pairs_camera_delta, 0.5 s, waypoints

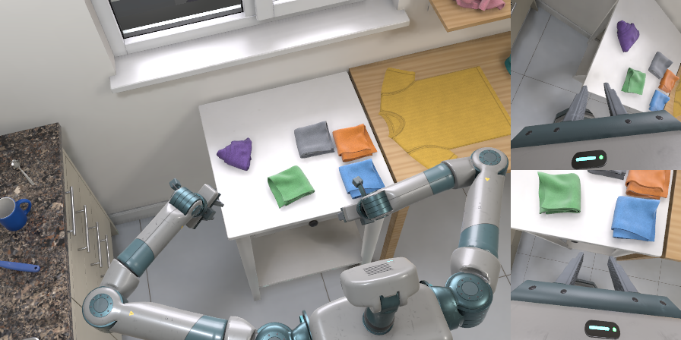R 313 143 1863, -12 17 98, 96 -24 16, 60. L -128 126 1789, 24 14 96, 60 -80 -3, 40. Base. Camera 2536, -8 -52 -85

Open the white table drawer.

R: position x=-45 y=+84 z=+53 rotation rx=+22.1 ry=-3.1 rz=-1.2 | L: position x=+0 y=+0 z=+0 | base forward=+0 left=+0 turn_left=+0.0
